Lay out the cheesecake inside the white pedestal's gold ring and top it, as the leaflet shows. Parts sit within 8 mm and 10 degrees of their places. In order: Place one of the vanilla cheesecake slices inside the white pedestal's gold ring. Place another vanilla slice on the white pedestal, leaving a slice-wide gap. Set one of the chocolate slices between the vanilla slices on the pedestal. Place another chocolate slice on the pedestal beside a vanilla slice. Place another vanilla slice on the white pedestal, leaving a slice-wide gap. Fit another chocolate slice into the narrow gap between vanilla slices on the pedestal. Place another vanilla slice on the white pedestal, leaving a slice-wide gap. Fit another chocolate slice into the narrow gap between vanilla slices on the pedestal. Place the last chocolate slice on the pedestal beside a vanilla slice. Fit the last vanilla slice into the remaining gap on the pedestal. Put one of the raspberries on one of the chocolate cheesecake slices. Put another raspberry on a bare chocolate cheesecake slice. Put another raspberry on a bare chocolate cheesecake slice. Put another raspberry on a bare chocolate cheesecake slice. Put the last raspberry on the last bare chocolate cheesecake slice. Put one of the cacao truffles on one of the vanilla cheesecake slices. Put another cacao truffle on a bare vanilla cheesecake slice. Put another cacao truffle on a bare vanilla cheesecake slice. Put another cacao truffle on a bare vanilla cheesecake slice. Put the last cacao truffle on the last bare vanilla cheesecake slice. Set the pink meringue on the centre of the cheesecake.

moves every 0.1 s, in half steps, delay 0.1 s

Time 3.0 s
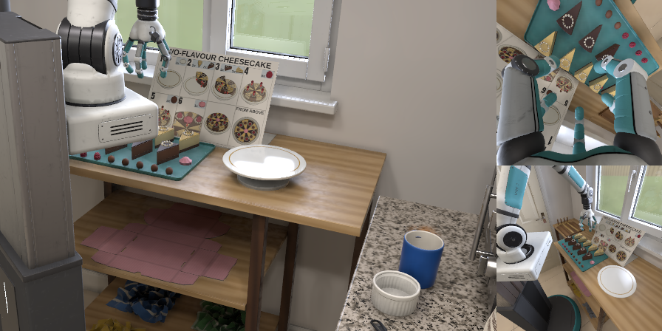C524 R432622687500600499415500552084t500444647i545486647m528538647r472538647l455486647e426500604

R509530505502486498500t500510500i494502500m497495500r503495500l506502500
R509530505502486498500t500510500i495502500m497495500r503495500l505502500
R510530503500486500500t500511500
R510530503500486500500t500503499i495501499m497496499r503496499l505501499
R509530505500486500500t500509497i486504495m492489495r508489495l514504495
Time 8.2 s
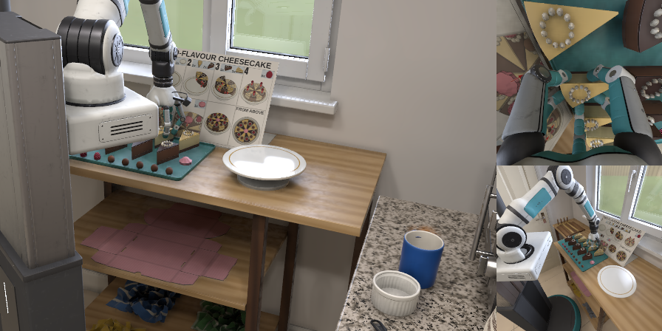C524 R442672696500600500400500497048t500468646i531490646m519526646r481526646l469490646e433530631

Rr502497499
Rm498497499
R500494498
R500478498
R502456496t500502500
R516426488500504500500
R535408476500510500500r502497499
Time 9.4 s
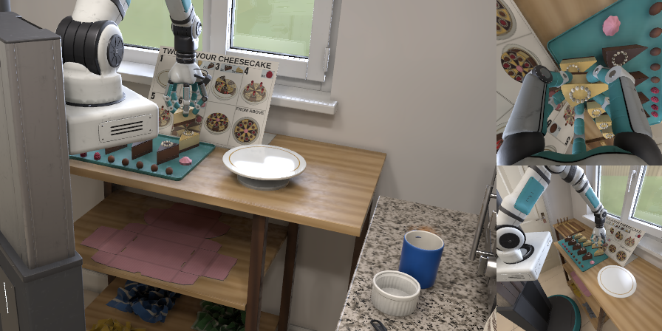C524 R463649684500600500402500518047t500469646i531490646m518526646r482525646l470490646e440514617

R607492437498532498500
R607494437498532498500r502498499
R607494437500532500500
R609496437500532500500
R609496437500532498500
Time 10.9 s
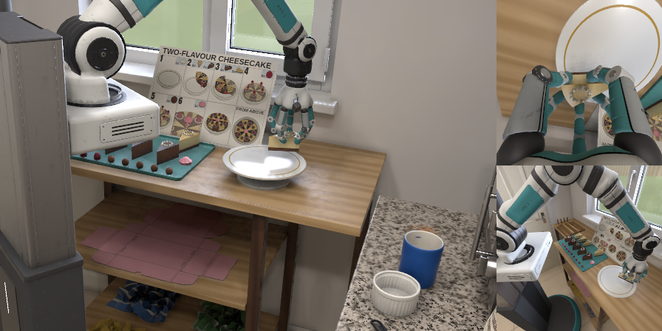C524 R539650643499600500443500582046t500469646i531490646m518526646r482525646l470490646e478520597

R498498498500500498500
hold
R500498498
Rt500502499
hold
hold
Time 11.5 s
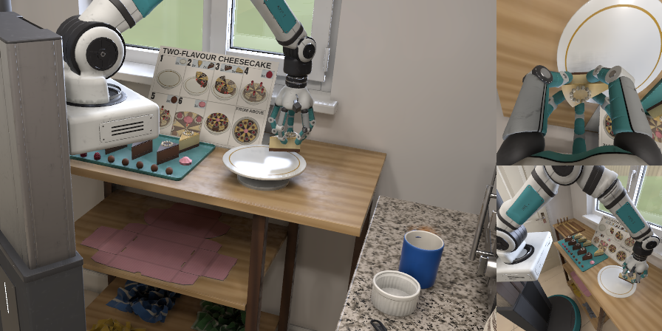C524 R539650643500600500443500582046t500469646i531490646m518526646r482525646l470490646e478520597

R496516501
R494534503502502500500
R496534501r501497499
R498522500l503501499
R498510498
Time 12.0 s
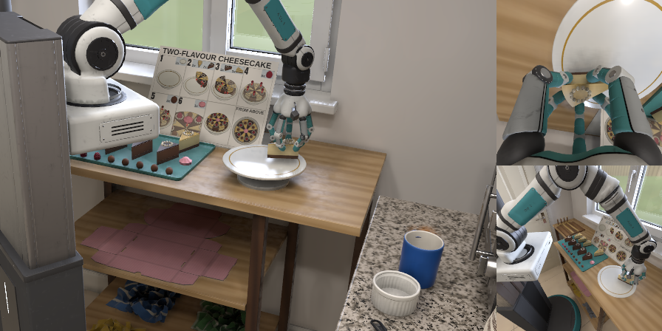C524 R538657643500600500443500582046t500470646i531490646m518526646r482525646l470490646e480523599

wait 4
R500500498t500501500i498501500m499499500r501499500l502501500
Rt500499500i499500500m499500500r500500501l501500500
Ri501500500m500501500r500501500l499500500
Rt500499500m501501500r499501500
Rt500499500i502500500l499500500
Rt500498500m502501500r499501500l498499500
Rt500497500i503499500m502502500r498502500l498499500
Rt500498500
hold
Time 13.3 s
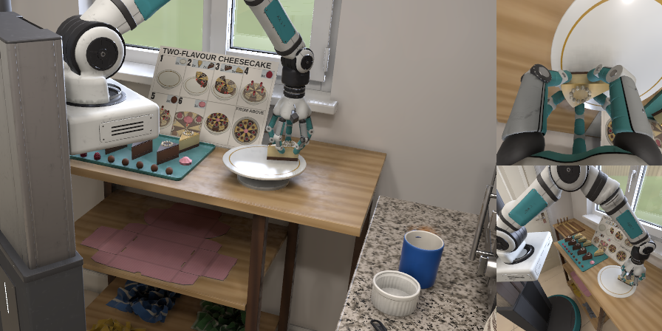C524 R538658644500600500443500582052t500466646i533489646m520528646r481527646l467489646e480524599

Rt500499500i499500500
R499496496i499500500r499501500l499500500
R498480498t500499500i500500501
R494460501i501500500
R468446516500504500500t500499500l499500500
R437446534500508500500m501501500
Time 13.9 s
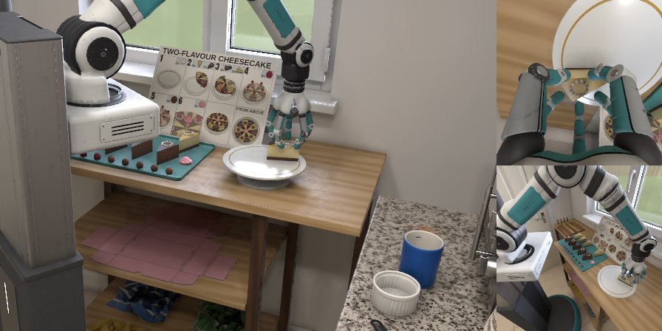C524 R536651645500600500444500583055t500464646i534489646m521529646r479529646l466489646e476519598

R413466551500510500500r499501500
R400492558500512500500
R393510561500514502500
R395516561500514502500
R396518559500512500500
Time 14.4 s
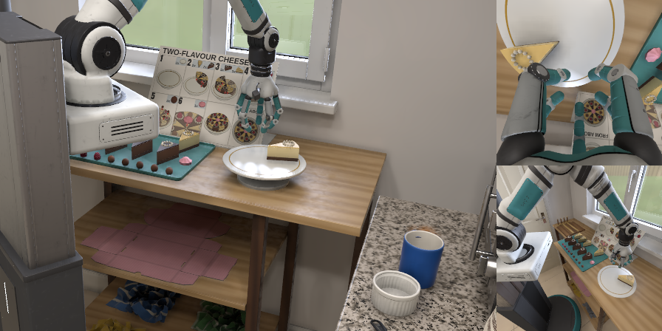C524 R510649661500600500454500589057t500464646i534489646m521530646r479530646l466489646e464514605

R396520557500512500500
R396520559502514500500
R396520559502514502500
R396522559502512502500
R398524560502512500500
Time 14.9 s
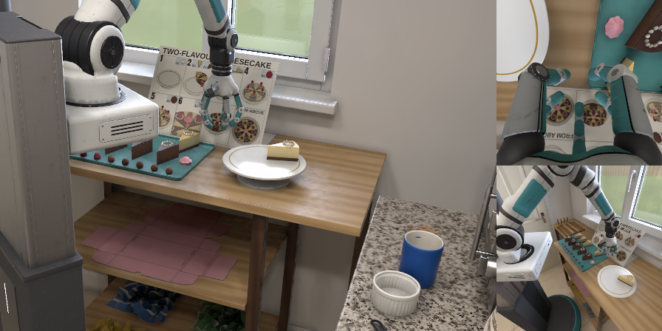C524 R484654676500600500464500593057t500464646i534489646m521530646r478530646l466489646e454516613

R404526554500512500500
R413528547500510502500
R441524533502508502500
R470520514
hold
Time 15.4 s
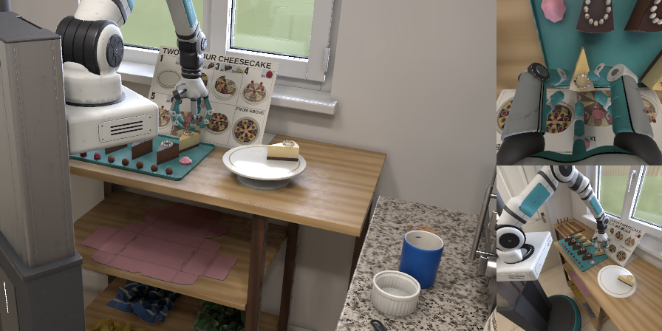C524 R463662689500600500473500596057t500464646i534489646m521530646r478530646l466489646e443523624

R498502498
hold
hold
hold
R501520496t500498500i502499500m501501500r499501500l498499500
R501542496
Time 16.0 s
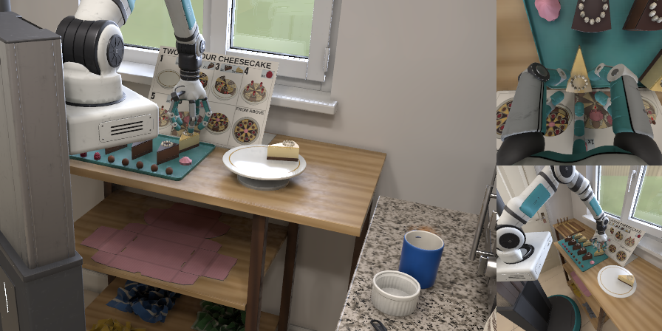C524 R463663689500600500473500596057t500464646i535489646m521530646r478530646l466489646e443523624

R501544496500500498500
R500526498
R499510496
hold
R500498498
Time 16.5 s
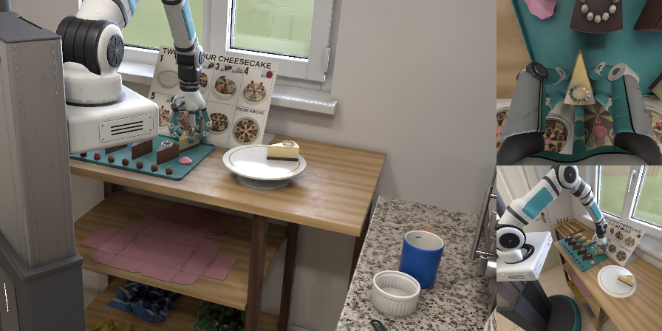C524 R463671688500600500473500596060t500462646i536488646m522531646r478531646l464488646e444528627

R500498498
Rt500501500i499501500m499499500r501499500l501501500
Rt500504500i496502500m497496500r503496500l504502500
Rt500508500i492503500m495493500r505493500l508503500
Rm498497500r504495500
Rt500502500i496501499m498497499r502497499l504501499
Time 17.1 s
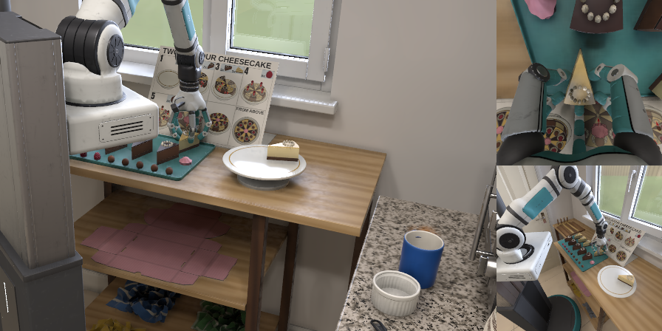C524 R463671688501600500473500596053t500466646i533489646m520528647r480528646l467490646e444529627

Rt500500499m498497498
hold
Rm498498499
hold
Rm499499500
Rl501501499
R500494498
R500480498
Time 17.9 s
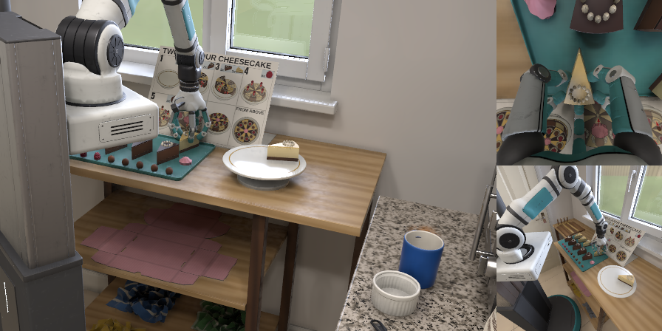C524 R463671688501600500473500596050t500467646i532490646m519526646r480526646l469490646e444528627

R502458496
R513430490500498500500
R531414480500494500500
R557420465500490500500
R579438452500486500500l501500500
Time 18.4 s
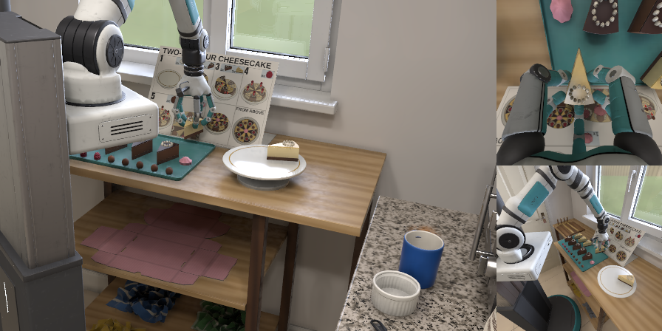C524 R469655685501600500469500595050t500467646i531490646m519526646r481526646l469490646e445517619

R594460443500484500500
R600476442500482500500
R602490440498482500500
R600496440498482500500
R601500438500482500500i498500499
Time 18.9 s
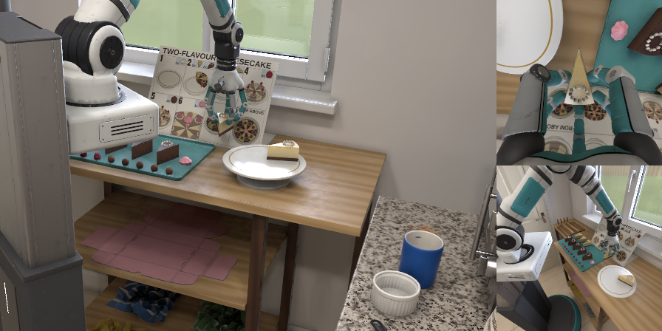C524 R493649671500600500456500590050t500467646i531490646m519526646r481526646l469490646e455514611

R603502438500482500500
R600508440500484498500
R592512445500484498500
R563520462500488498500
R533524478
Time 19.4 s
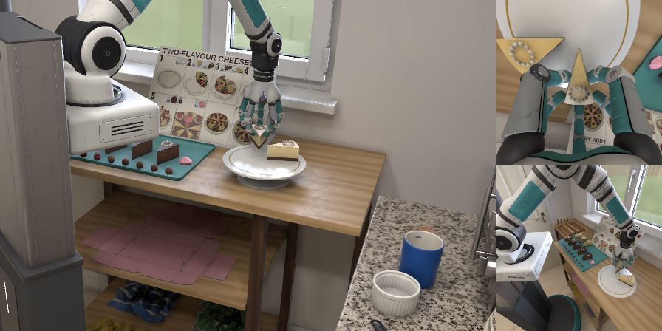C524 R519652657500600501442499582050t500467646i531490646m519526646r481526646l469490646e468517604

R511524489498498500500m498500499
R502518496
R498510498500500498500m499500499
Ri499500500
hold
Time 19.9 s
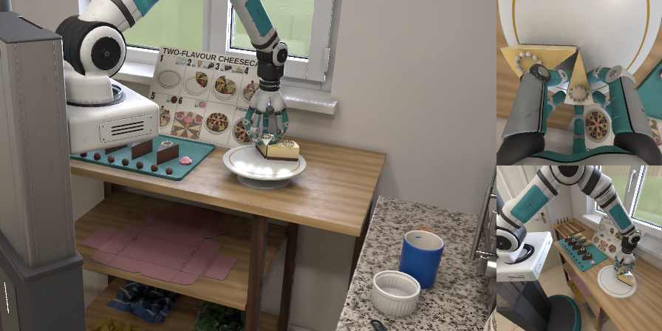C524 R522657655500600500441500581050t500467646i531490646m519526646r480526646l469490646e472521605

hold
hold
R500500498i499500500r501499500
R500502498t500499500i500500499m499500500r500500501l499500500
Ri501500500m500501500r500501500
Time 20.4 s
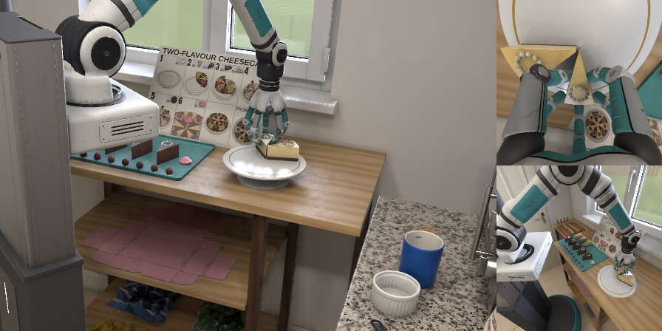C524 R522657655500600500441500581050t500467646i531490646m519526646r480526646l469490646e472521605

Rm501501500r499501500
Rt500499500i501499500m501501500l499500500
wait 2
R499482496
R499464496
R500452498
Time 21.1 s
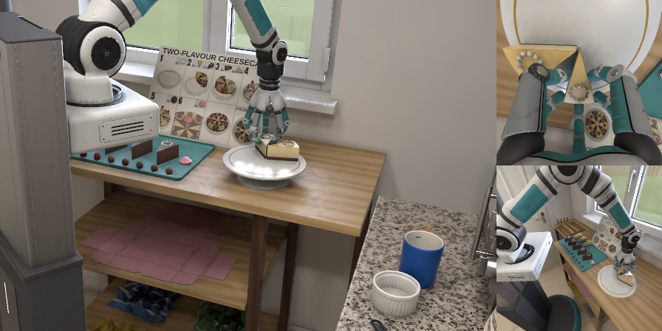C524 R522655655501600500441500581053t500465646i533489646m520527646r479527647l467489646e472520605

R498452498i501500500m500501500r499501500l499500500
R498466498i501500501m501501501r499502500
Rt500499501m501502501
R501498496i501500501l499499501
hold
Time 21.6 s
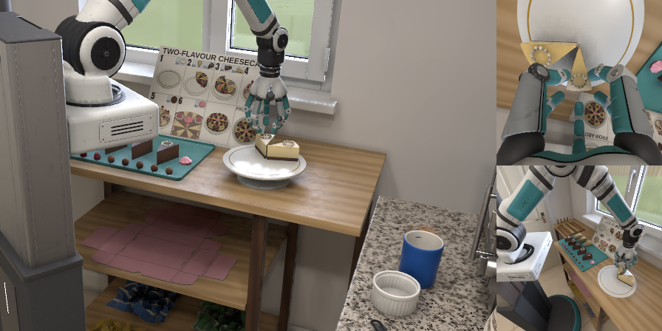C524 R522648655501600500441500581055t500464646i534489647m521529646r479529647l467489646e469515602

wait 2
Rt500497501i505499501m502503501r499502501l496499501
Rt500484504i516495503m510513504r491513504l480494504
Rt500465504i544485502m521528504r481526504l449484499
Rt500458501i562480490m525533501r473537500l438480490
Rt500463496i556482484m523531496r479529497l448483483
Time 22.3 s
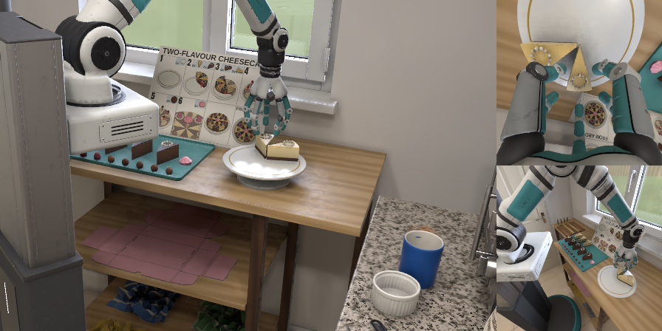C524 R522648655501600500441500581086t500448651i551484651m530541651r470540650l446482651e469515602

Ri533489484m514520495r485520495l471491486
Rt500489497i514495491l487496491
Ri509497492l489497491
Ri508497493l495498496
R492500499t500509500m498497500r502498500l494498494
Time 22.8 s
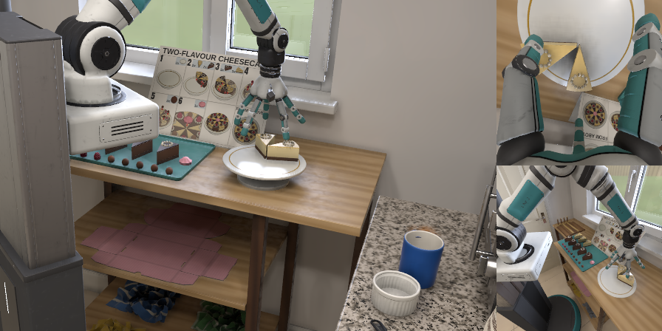C524 R522648655501600500441500581158t500410647i607465634m552572647r447572647l394466635e469515602

R478502501500498502500t500513500m496494500r505494500
R465502504498496502500m494492500r506492500l497499497
R463502503498496502500t500508499m494492500r506491500
R461502503498496502500t500506500m494492500r506492500
R463502503498496502500t500505500m494491500r506491500
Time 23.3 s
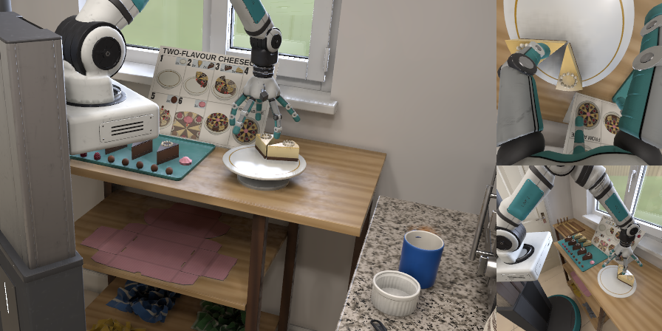C524 R516649656499600499439501579141t500423647i612463629m546564647r454564647l387463629e466515603

R463502503498496502500t500505500m494491500r507491500
R463504503498496504500t500505500m494491500r507491500
R463504503498496504500t500506500m494491500r507491500
R463504503498496502500t500507500m493491500r507491500
R463502503498496502500t500508500m493491500r507491500
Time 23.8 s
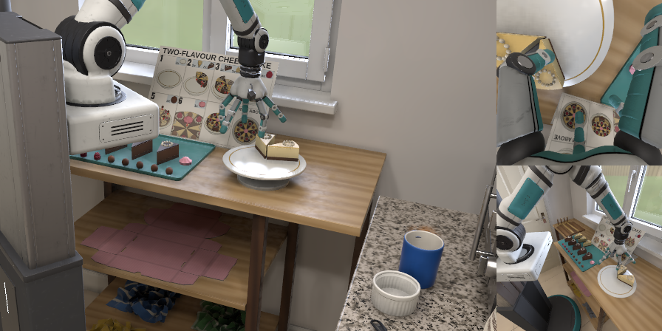C524 R505650658497600496436501577111t500433647i612463629m537550647r464549647l387463629e462513605

R463502503498496502500t500508500m493491500r507491500
R463502503498496502500t500508500m493491500r507491500
R464502501498496502500t500508500m493491500r507490500
R463504503498496502500t500509500m493490500r507490500
R463504503498496502500t500510500m494491500r503495500
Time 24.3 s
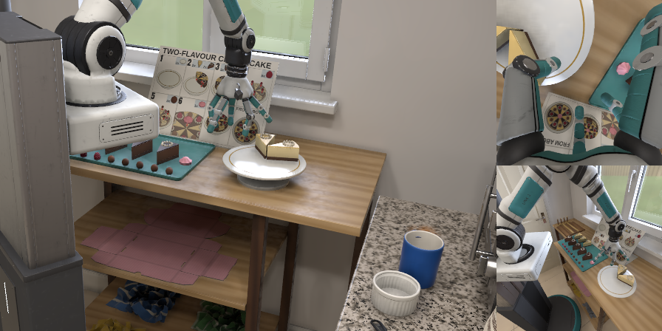C524 R496651659497600494433502575083t500444647i612463629m528538647r473537647l387463629e459513607

R463502503498496502500t500510500m497495500r503495500
R465502504498496502500t500511500m498497500
R463502503498496502500
R463504503498496504500t500506500
R463502503498496504500t500502499m498498499r501498499
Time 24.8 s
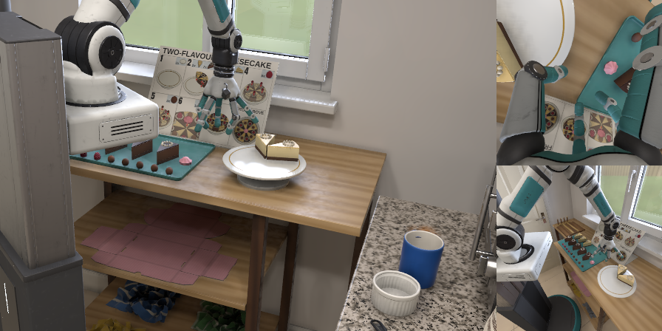C524 R485653661495599491430503572060t500460647i612463629m522530647r478530647l387463629e454513610

R463502503498496502500t500504499i497501503m497497499r502497499l504501503
R463502503498496502500t500503500i501500500m499500500r501500500l500500501
R463504503498496502500m501501500r500501500
R463504503498496502500
R463504503498496502500
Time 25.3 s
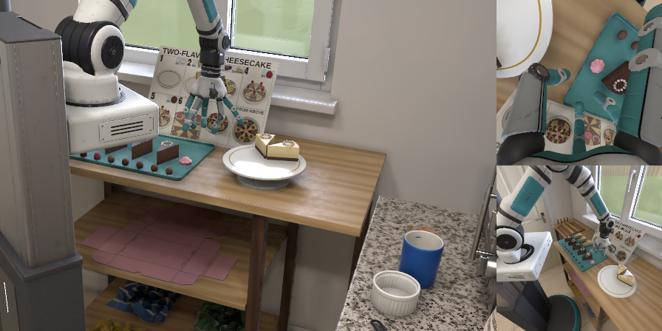C524 R476654663494599488428504569055t500464647i613463629m520528647r480528646l388464630e451513612

R463504503496496501500
R463504503
R463504503498496502500
R464504501498496502500
R464506501498496502500
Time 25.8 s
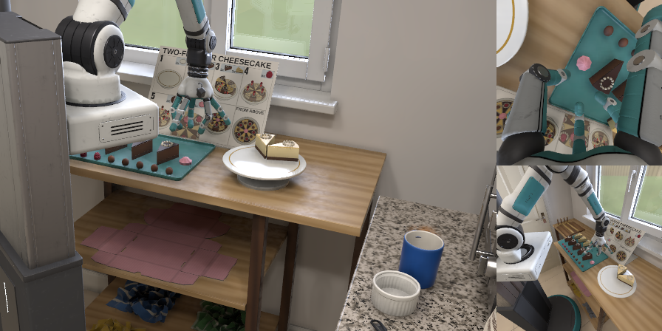C524 R467655664494599485425505566056t500464647i611464631m521529647r479529646l388464629e447513614

R463506503498496502500
R465506504498496502500
R465506504498496502500
R465508504498496502500
R463510503498496502500
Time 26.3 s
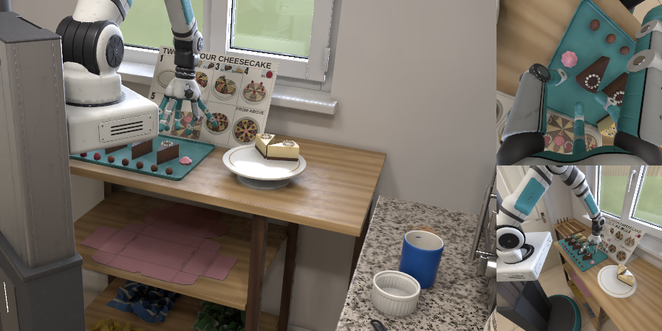C524 R457657666493598482423506564056t500464647i611464631m521529647r479529646l388464629e442515617

R469512502498498502500
R478514501
R488510498500498500500
hold
hold
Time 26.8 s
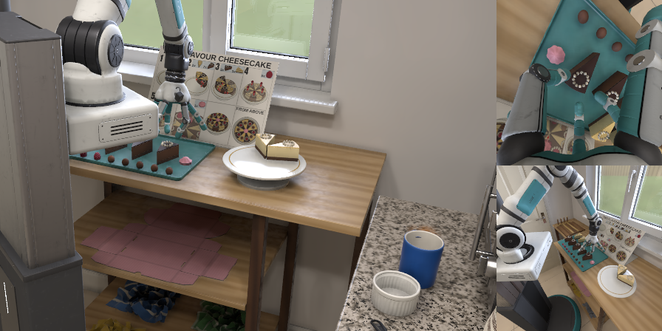C524 R450661667493598480421506562056t500464647i611464631m521529647r479529646l388464629e439517620

R500498498
hold
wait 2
R500518498500502500500
R500536498
R500540498
